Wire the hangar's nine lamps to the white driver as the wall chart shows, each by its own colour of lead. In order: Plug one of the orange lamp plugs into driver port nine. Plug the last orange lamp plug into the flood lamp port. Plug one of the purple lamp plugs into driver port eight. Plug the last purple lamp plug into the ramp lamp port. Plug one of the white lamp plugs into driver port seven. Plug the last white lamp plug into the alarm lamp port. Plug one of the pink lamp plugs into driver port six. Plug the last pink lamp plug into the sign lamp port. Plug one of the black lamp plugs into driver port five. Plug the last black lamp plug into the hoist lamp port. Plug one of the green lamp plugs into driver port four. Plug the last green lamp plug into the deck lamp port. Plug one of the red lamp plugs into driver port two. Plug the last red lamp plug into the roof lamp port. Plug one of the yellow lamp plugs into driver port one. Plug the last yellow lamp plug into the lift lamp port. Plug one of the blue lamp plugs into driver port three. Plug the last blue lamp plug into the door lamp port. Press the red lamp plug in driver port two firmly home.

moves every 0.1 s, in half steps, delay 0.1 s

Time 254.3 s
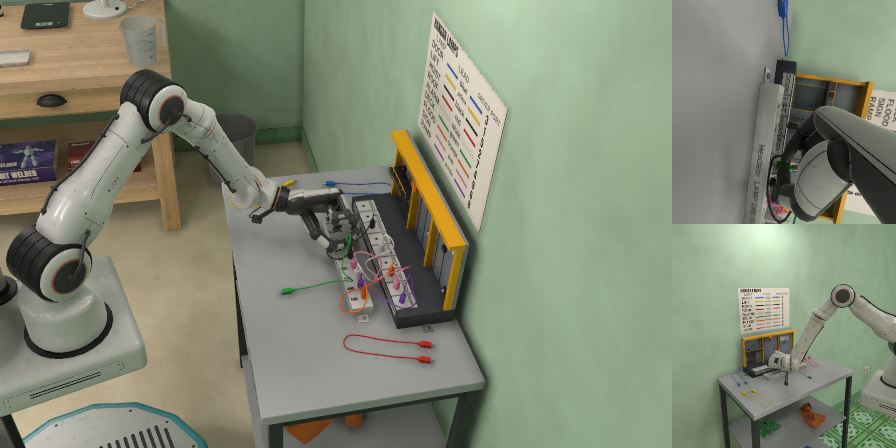C540 R526791581564548440573487567000t524552654i526579657m509564589r485561579l469560572e425675549

R497506493502502498500
R495508493505500495500
R497512493503500495500
R497512493503500497500
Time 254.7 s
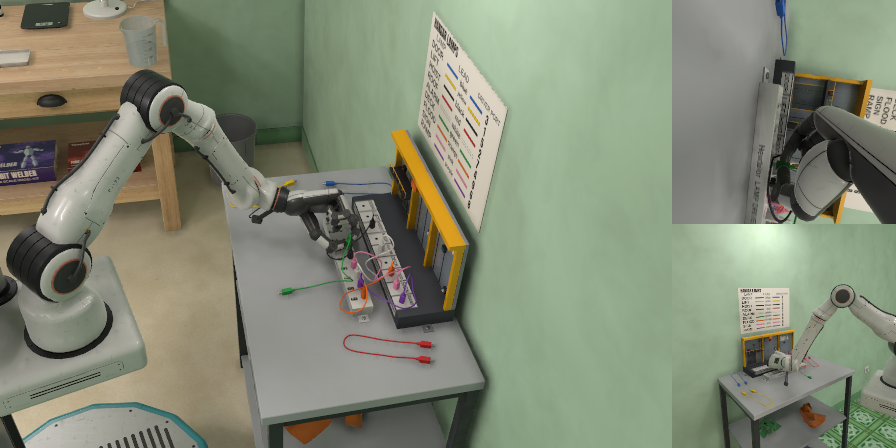C540 R526792580564548441573485567000t524552654i527579657m509564589r485561579l469560572e425675549

R497514493503500497500
R497516493
R498518491502502498500
R500518492502502498500
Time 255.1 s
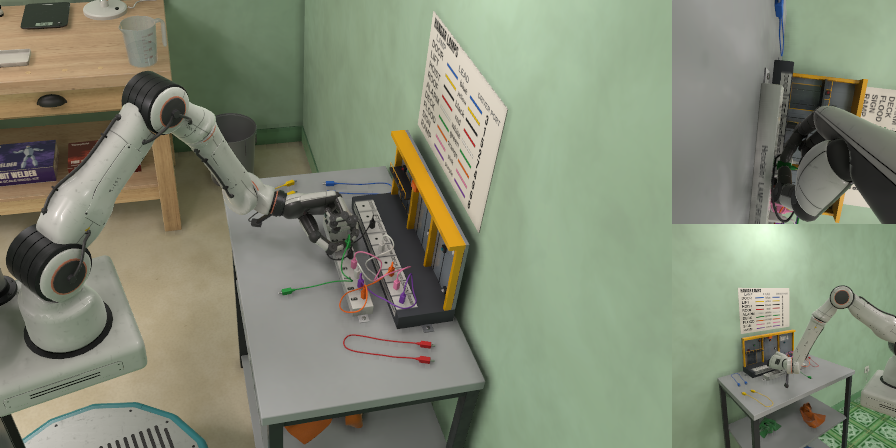C540 R526793580566548442572481566000t521553653i527580657m509564589r485561579l469560572e426677550

R500514492500500498500
hold
R501504494495500505500
R501498496492500509500
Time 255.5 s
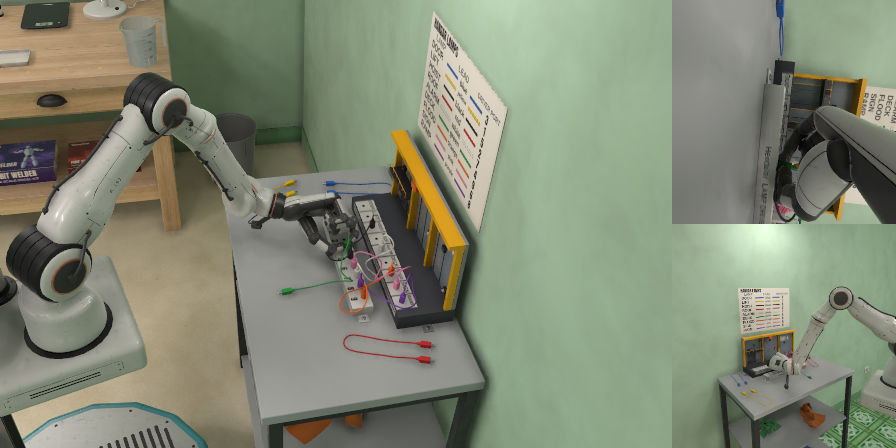C540 R526794580566548442572479566000t521553653i527580657m509564589r485561579l469560572e426677550

R501496496492500509500
R500494498492500507500
R500494498495500505500
hold
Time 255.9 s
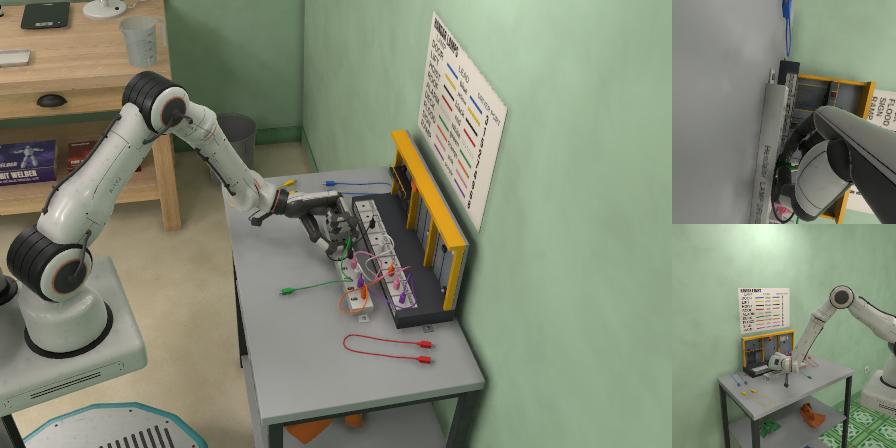C540 R526793581564548440573487567000t523553654i528580657m509564589r485561579l469560572e426676550

hold
R498498498
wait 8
Rt504516492i502482489m500500501r500499502l501499501
Rt503506497i500493495m500499507r501496504l501498505
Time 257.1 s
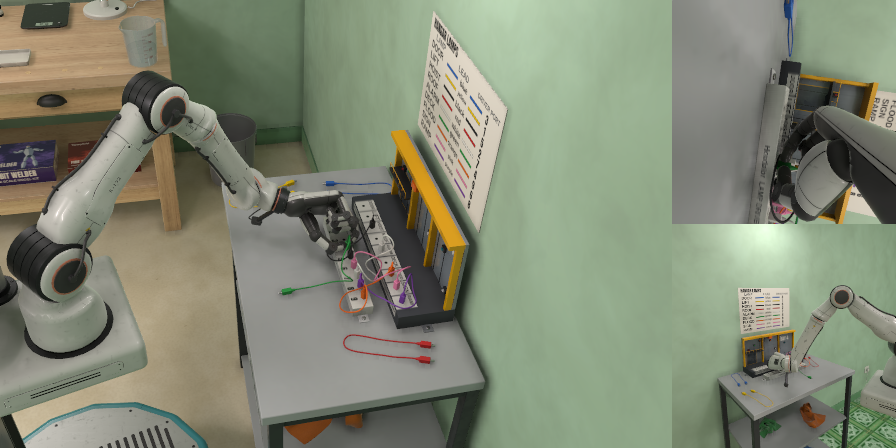C540 R526793581563548439573488567000t523553654i528580657m509564589r485561579l469560572e426676550

Rt502495501i498506499m500499508r500497511l501498507
Rt501491502i498510500m500498512r500498512l501498507
Rt501491502i498511500m500499510l500499504
Rt500494500i498506500r500500503l500500502
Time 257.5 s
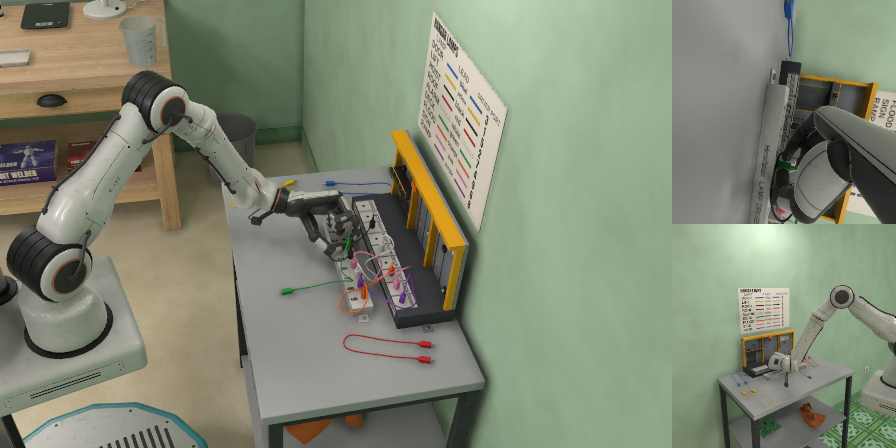C540 R526793581563548439573489567009t524545655i525589657m509561603r486557592l469557580e426676550

Rt500499499i499501500r500500502l500500502
Ri500499500l501500502
hold
Rl501499502
R490488508502498500500
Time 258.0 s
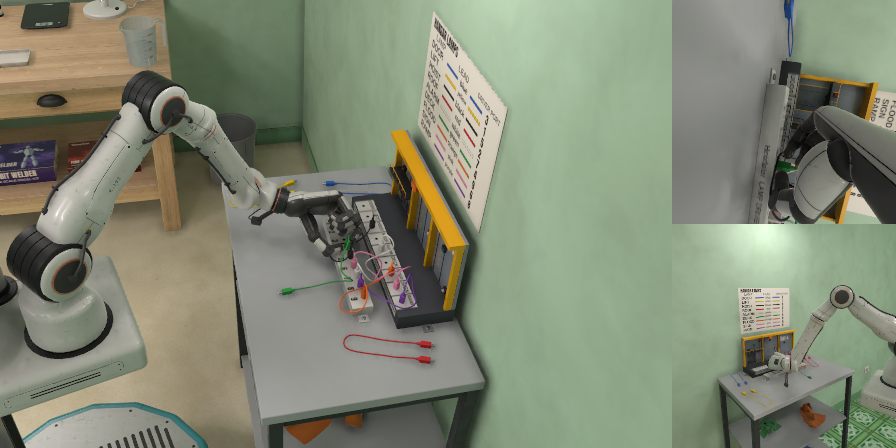C540 R526793581563548439573489567011t524544654i525590656m509562605r486557594l470557583e426676550

R473474521502494498500
R455466538502490498500
R443468549500486500500
R447474538503482497500l500500501
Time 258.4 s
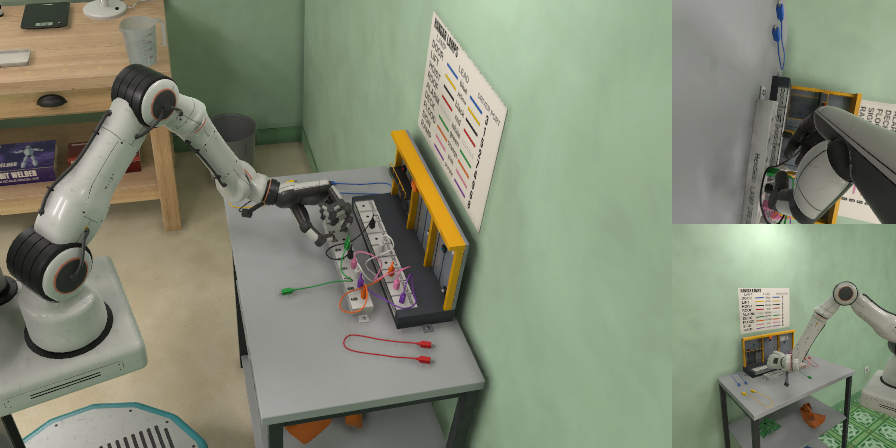C540 R517787589568548445568487572011t524544654i525590656m509562605r486557594l470556584e419671549

R461480512508476491500
R477488485513472488500
R486492468518472492500
R492496461521474496500
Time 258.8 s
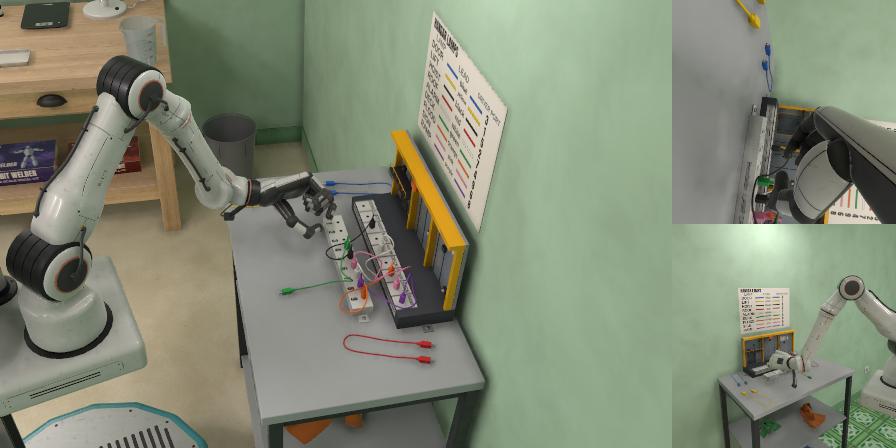C540 R512784590580547464551476582011t524544654i525590656m509562605r486557594l469556585e417665544

R494496460525474499500
R494496462526476503500
R494494462527478508500
R495494464529480510500
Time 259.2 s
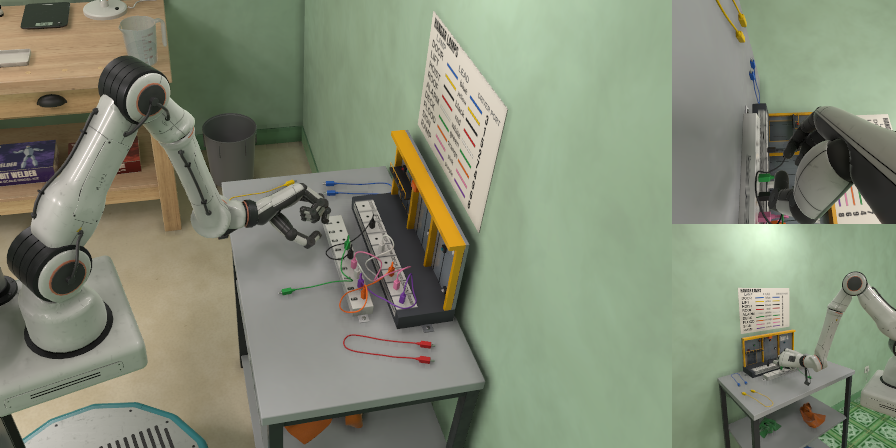C540 R510783584584552486537463585011t524544654i525590656m509562605r486557594l469556585e420662537

R497494467528482512500
R497496467528484514500
R496494469529484516500
R496494469529484516500
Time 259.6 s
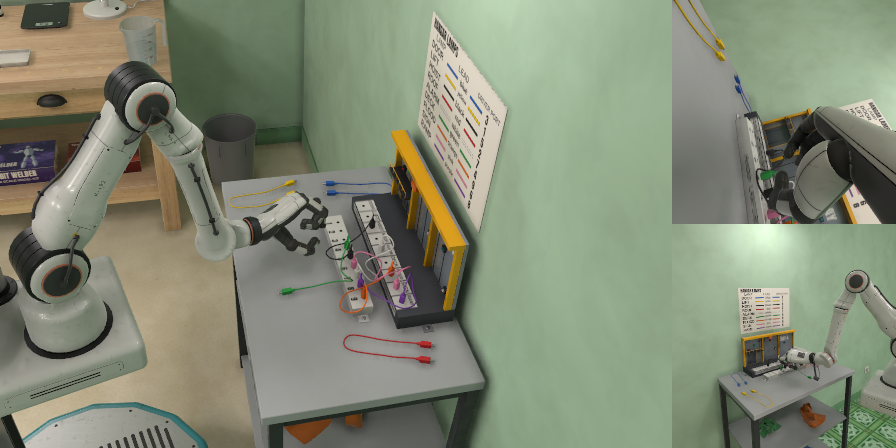C540 R509783579579560509530448580011t524544654i525590656m509562605r486557594l469556585e425660527

R496496469527484518500
R496498471527484518500
R498496471526484520500
R498496471526484520500
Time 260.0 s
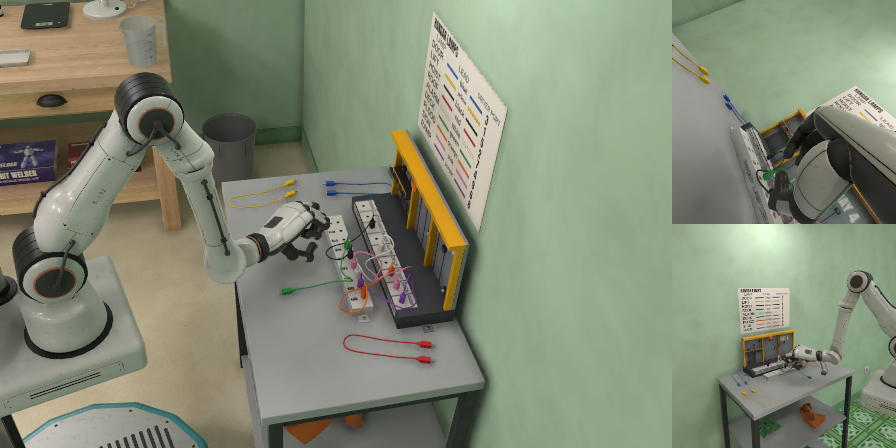C540 R507782574569566531528437572011t524544654i525590656m509562605r486557594l469556585e431660517

R498494473526484520500
R498496473524482521500
R498496473522480521500
R498494473520478521500
